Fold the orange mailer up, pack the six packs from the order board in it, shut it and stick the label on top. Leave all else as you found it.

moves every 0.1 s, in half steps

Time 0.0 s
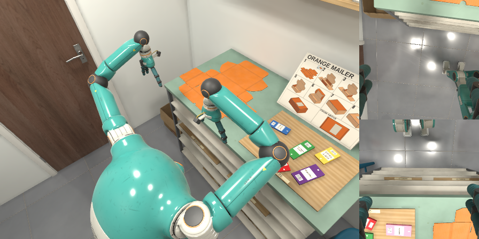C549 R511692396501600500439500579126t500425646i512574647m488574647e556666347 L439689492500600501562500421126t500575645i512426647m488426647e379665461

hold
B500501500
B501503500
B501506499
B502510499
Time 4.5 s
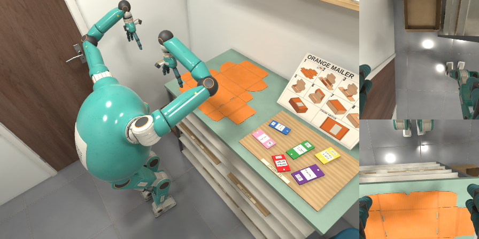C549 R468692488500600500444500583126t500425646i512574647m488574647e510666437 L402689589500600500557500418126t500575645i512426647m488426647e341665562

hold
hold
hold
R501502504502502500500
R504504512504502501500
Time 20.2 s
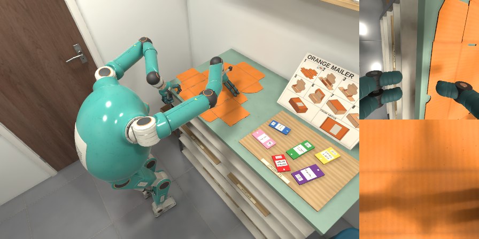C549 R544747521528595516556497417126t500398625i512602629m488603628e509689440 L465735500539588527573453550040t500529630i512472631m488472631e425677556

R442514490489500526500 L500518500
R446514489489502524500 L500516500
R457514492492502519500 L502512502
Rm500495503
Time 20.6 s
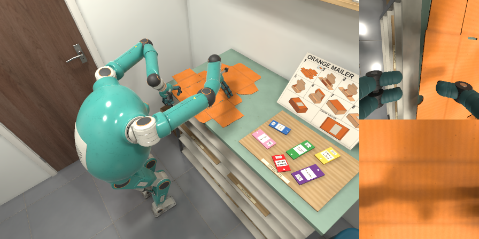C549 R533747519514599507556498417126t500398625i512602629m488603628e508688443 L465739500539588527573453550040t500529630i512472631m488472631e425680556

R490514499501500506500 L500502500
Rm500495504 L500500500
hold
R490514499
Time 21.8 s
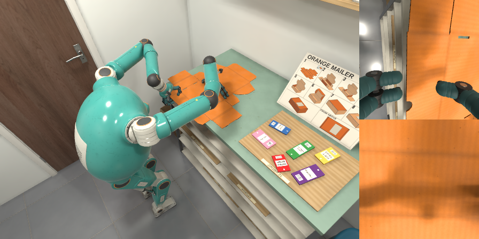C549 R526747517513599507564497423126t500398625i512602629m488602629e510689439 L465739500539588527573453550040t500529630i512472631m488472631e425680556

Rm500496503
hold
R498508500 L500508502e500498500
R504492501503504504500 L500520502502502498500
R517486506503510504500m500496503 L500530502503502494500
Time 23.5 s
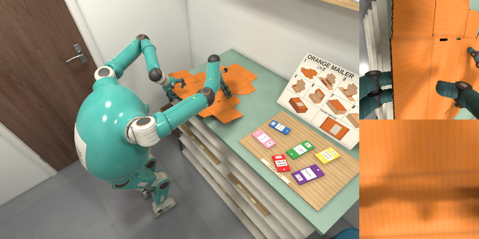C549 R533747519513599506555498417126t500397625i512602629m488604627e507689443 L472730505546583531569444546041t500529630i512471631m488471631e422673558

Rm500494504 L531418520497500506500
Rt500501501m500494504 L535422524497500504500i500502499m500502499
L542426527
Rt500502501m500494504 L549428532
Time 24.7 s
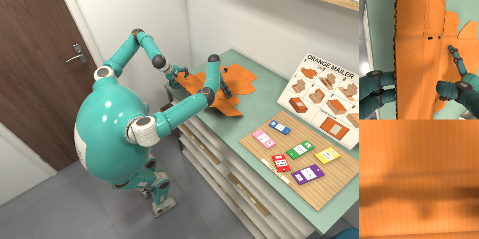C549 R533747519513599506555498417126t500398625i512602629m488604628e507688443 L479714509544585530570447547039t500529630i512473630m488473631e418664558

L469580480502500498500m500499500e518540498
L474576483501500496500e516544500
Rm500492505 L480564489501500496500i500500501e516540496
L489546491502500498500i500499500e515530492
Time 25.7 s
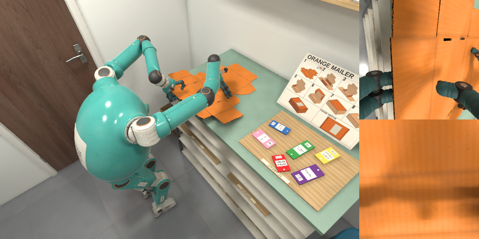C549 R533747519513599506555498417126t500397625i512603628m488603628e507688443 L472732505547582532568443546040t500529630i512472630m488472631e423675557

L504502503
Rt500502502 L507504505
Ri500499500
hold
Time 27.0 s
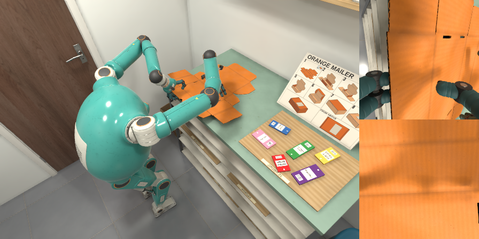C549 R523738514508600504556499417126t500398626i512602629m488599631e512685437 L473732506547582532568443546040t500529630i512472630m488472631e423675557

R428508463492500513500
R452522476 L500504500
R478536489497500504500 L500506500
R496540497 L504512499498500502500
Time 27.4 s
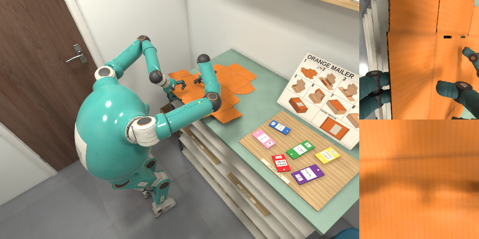C549 R511741508501600500556500417126t500398626i512602629m488602629e513689433 L473733506547583532568444546040t500529630i512472630m488472631e423675557

R500534500 L508520499497500504500
R500532500 L508522499497500504500
R500536500 L510518499497500504500
R500538500 L512502502
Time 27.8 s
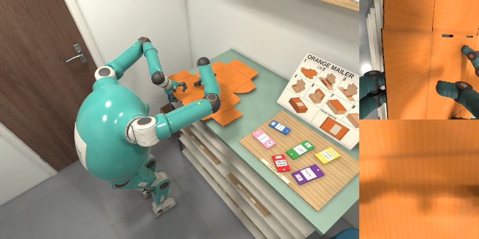C549 R510746507501600499556498417126t500398625i512602629m488603628e513691434 L474737505544585530570447547043t500529630i512470631m488470631e423678557

R502538500m500499501 L517484508498500502500m500503499
R502534500 L531468518498500502500i500504499
R502530500 L544458526496498503500i500505498m500505498
Rm500497502 L557462535
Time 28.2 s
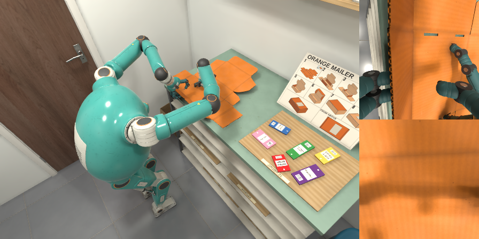C549 R510748507502600499556499417126t500398625i512604627m488604627e513692434 L478732508542586529571449548043t500529630i512469631m488469631e422675558

L564476540500500498500i500506498m500506498e492480503
Ri500498502m500496503 L566494542503500494500e498492500
L564506540507500491500i500506499
L540506525m500505499
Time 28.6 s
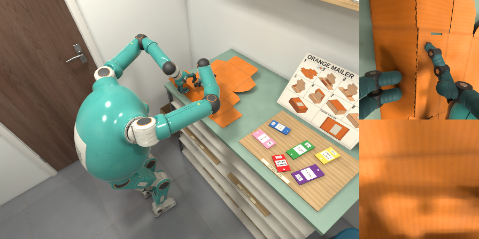C549 R510748507502600499556498417126t500397625i512604627m488604627e513692434 L491730516545584530570446547040t500529630i512472630m488472630e421673558

Ri500497502m500496503 L505498505500500500500
Rt500501501i500496503 L474492485497500504500
Rm500495504 L454496472495500507500
L451504468m500499501
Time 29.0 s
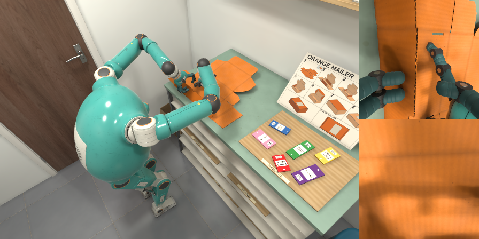C549 R510748507502600499556498417126t500397625i512603628m488604628e513692434 L486729513543585529571448548037t500529630i512475629m488476629e421673559

Ri500496503 L456512472498500502500i500499501m500497501
Rt500502501m500495504 L473510481
L491504495i500498501
Rm500494504 L500502502i500498500
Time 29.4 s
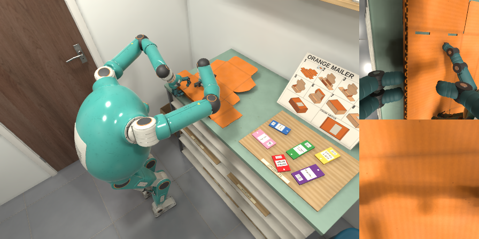C549 R510748507502600499556498417126t500398625i512603628m488604627e513692434 L480731509543586528571449548038t500529630i512475630m488473630e421674558

Ri500495503 Li500498500m500499500
L502502502i500498500
Ri500495503m500494504
Ri500496503
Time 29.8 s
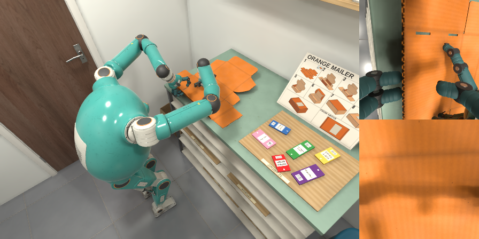C549 R511748507502600499556498417126t500398625i512602628m488602628e513692434 L480731509543586528571449548040t500529630i512472630m488472630e421674558

L502502502
hold
hold
L482502517
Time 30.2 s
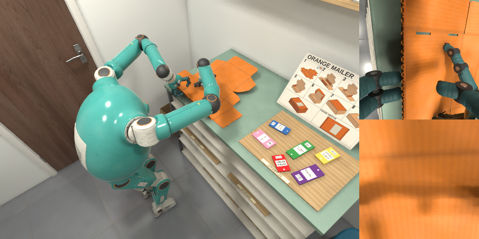C549 R510748507502600499556498417126t500398625i512603628m488602628e513692434 L480731509543586528571449548041t500529630i512472630m488472630e421674558

L462502533498500500500e451492529
L446508550486504498500e402496549
L439514557471508496500e349502563
L447522556457514494500e314502555
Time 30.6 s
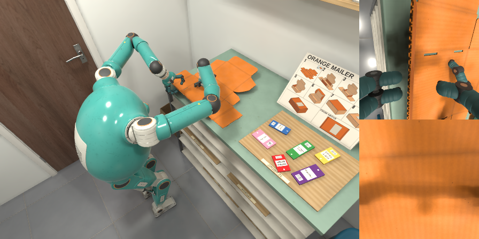C549 R510748507502600499556498417126t500398625i512603628m488602628e513692434 L469732518545588518572453551041t500529630i512472630m488472630e401673568

Rt500501501i500495503 L460526550446518491500
Rm500494504 L470528544444518489500
L474526544444518489500
Ri500496503 L477522541450516489500
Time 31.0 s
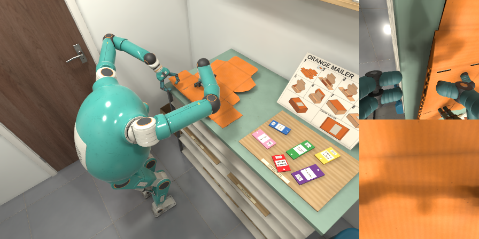C549 R511748507502600499556498417126t500397625i512602629m488602629e513692434 L461738526550584478577469556040t500529630i512472630m488472630e366673571

L483520539456512490500
Rt500502502 L484522534458512491500e457522496
Rm500495504e503520494 L484522532460512491500e469536498
Re501518492 L484518528464512491500e480538499
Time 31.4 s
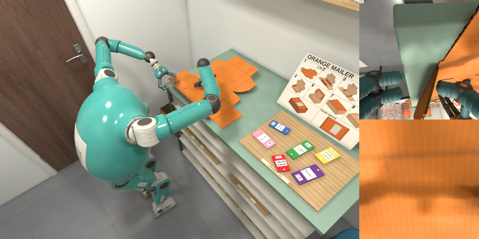C549 R511748507502600499556498417126t500397625i512602628m488602629e513692434 L456742533552569450580481557040t500529630i512472630m488472630e356677570

Rt500503502 L492508519477508493500
L499506506
hold
hold
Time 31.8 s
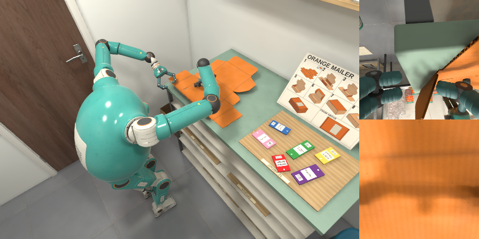C549 R510748507502600499556498417126t500398625i512603628m488603628e513692434 L455743535553562442581484556040t500529630i512472630m488472630e355680570

L522502497
L539502493
L549498489498502500500
Ri500495504m500493505 L554492493i500505499
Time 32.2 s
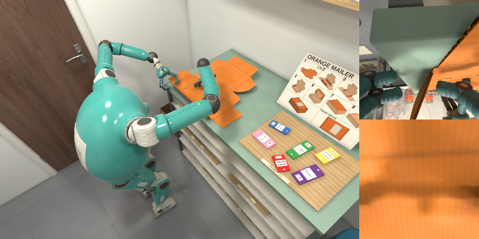C549 R510748507502600499556498417126t500398625i512603628m488603628e513692434 L460742533552562440582485555045t500529630i512463632m488472630e360683571

L556486511500502500500i500510498
L559478531500504502500i500517497
L569470531498506502500i500526495
Ri500494504 L578464524498506500500i500536492
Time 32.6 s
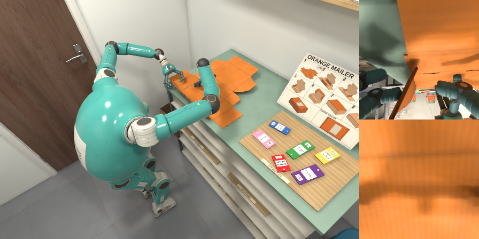C549 R510748507502600499556498417126t500398625i512603628m488603628e513692434 L470738536548562438584488553045t500529630i512464633m488471631e370686572

L568480497497508504500i500513496
L560482484497508504500i500499501
Rt500503502 L554490469497508504500i500494502m500503500
L549496459497506504500
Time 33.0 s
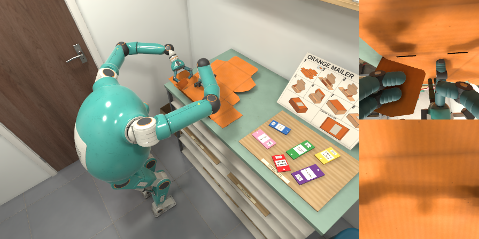C549 R511748507502600499556498417126t500398625i512602629m488602628e513692434 L483734532542561433588492547039t500529630i512475630m488471630e385690572

L538504451497506506500
L525510444497506506500
L512516442499506504500i500499500e531502494
L505520445499506504500
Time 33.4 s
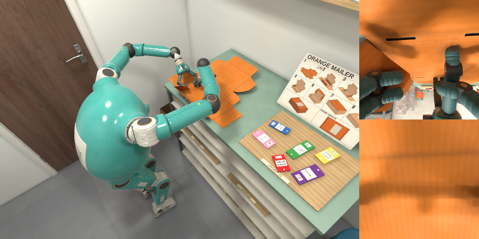C549 R511748507502600499556498417126t500398625i512602629m488602628e513692434 L488735521536562430590496543039t500529629i512473630m488473631e394691570

Rt500503503 L494524452
L490530453m500499500
Ri500496503 L492530457
Lt500494501
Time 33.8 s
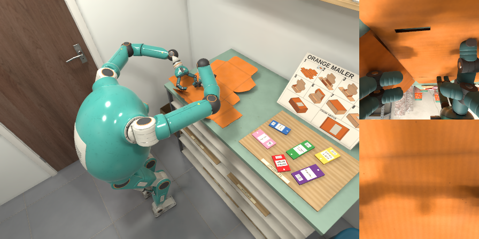C549 R511748507503600499556497417126t500396625i512601630m488601629e513692434 L487735517540562432589493546044t500534629i512473630m488473631e392690571

Rt500505503i500497502 L505528477t500495502
Ri500497503m500495504 L510506501
L507500519498502502500i500499501
Rt500505503 L509492537498500500500t500502501
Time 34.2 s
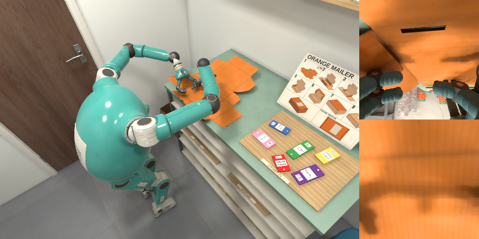C549 R511748507501600499555498417126t500398625i512603628m488603628e513692434 L486738513535562430590496542035t500525630i512473630m488472631e394692570

Rt500504503i500495504 L512484563500498498500t500504501i500499501
L509480582502494498500t500507501
Rm500493505 L496486587503492496500t500509501
Ri500494504 L478492578501492496500t500503500
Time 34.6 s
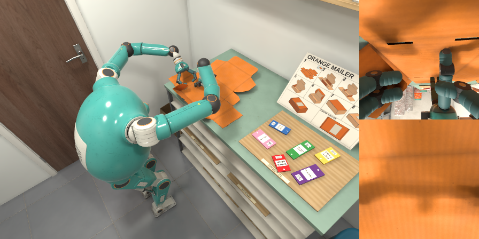C549 R510748508501600499556499417126t500398626i512604628m488603628e513692434 L487734528540562432589493546040t500529630i512472631m488472631e390690571

Ri500494505 L474496562501492496500t500500499i500500499
Rm500493505 L482498545
Rm500493505 L493500523502498500500
Rt500503503
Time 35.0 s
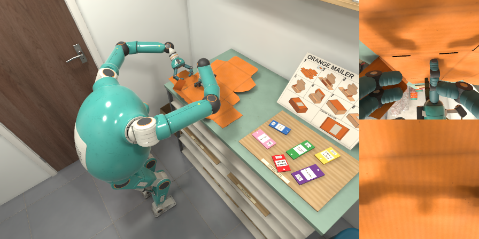C549 R511748507502600499556498417126t500398625i512603628m488603628e513692434 L482732537543561434587491549040t500530629i512472630m488472631e383689572

Ri500494505 L503502504
L503502504
Ri500493505
hold
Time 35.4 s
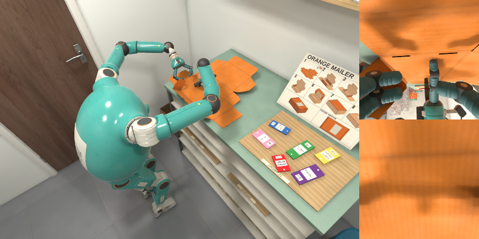C549 R511748507502600499556498417126t500398625i512603628m488603628e513692434 L482732538544562435587491549040t500529629i512472630m488472631e383689572

R500520500 L502498514
R499502504503500504500m500493505 L503488536
R494488503506500499500 L505482552495490505500
R486480500513500488500t500504503 L506482558487474512500
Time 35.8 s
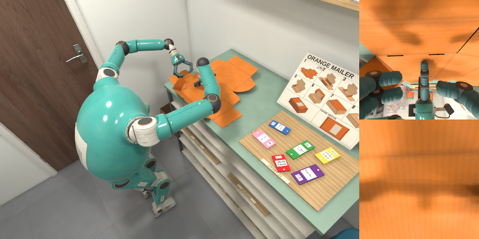C549 R510746508503600500555499417126t500400628i512598632m488597632e513691434 L483730546546561435584495554040t500529629i512472630m488472631e383688572

R481480492519500477500t500500499i500499501m500498502 L505484554480460519500
R478490487521500473500t500498498i500504498m500504498 L508488545477452523500
R478500485520500471500t500497497i500505496m500506496 L510492541475448526500
R478502487520500471500i500504497 L511492539475446527500
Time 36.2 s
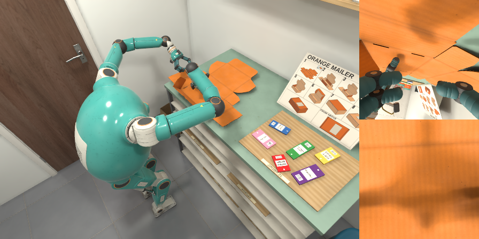C549 R506743505524596515555500417126t500399626i512601630m488601630e516690427 L485726556557559443559519579040t500529629i512472630m488472631e380685573

R476502487520500471500 L509494539475446527500e486472500
R476502485518500471500 L511494537475446526500e490472499
R482506488515500476500m500501499 L527500537473446526500e510478499
R491510495508500487500 L555510533473446526500e538488497
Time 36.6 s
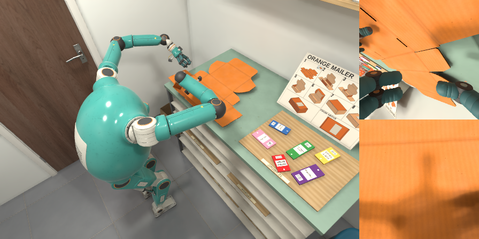C549 R502744503541587527556500417126t500399626i512603628m488602629e517690425 L490725564566562456518543588040t500529629i512472630m488472631e378679573

R498516498 L579520532475446527500e564496494
R500516500 L589522531475446527500
R500516500 L589522531475444527500
R500516500 L589520531477444527500
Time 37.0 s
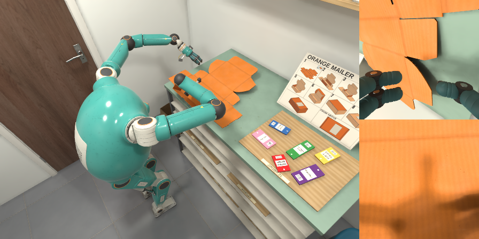C549 R502746503542586527556499417126t500399626i512603628m488604627e517692425 L508730571567568471474558577040t500529629i512472630m488472631e395679570

R500520498m500498501 L589520532477446527500
R500524498m500497502 L591522532475446526500
R502526498 L583520529479450523500
R500528498t500499500m500497503 L568518523485460520500
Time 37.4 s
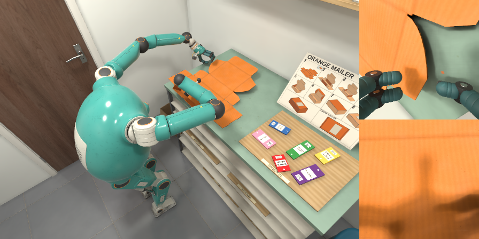C549 R502747503543586526556497417126t500399626i512603628m488604627e517692426 L526734578563576483440562551040t500529629i512472630m488472631e418679561

R500530498t500499500m500496503 L545512516490474513500
hold
Rm500494505 L504502503500496500500
Rm500494505
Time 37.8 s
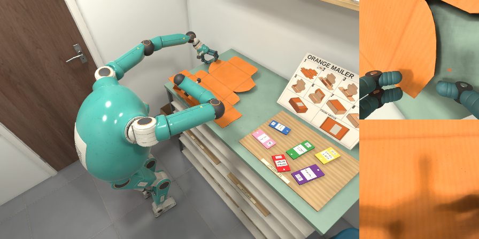C549 R502747503543586526556497417126t500397625i512603628m488605626e517692426 L529735579561578486433561543040t500529629i512472630m488472631e427681555

Rm500493505
hold
Rm500492505 L506512501
Rm500492505 L514528500
Rm500492505 L523538493
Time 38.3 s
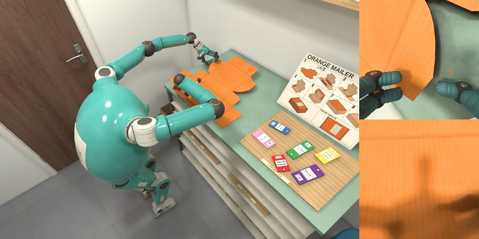C549 R502747503544586525555496417126t500397625i512603628m488604627e517692426 L530737579562578486433561543040t500529629i512472630m488472631e429683553

Rm500492505 L528532482
Rt500502501 L530522470498500502500
Rm500492505 L533522457t500501501
L528510454503510496500
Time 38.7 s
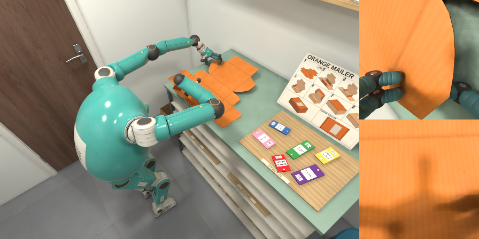C549 R502747503544586525555496417126t500397625i512603628m488603628e517692426 L535739574561578486433560543039t500528628i512472630m488472631e435686547

Rt500502501 L513490458513526488500t500502502
L496472468520538481500
Rm500491506 L485458476525542478500
L479460477527542478500
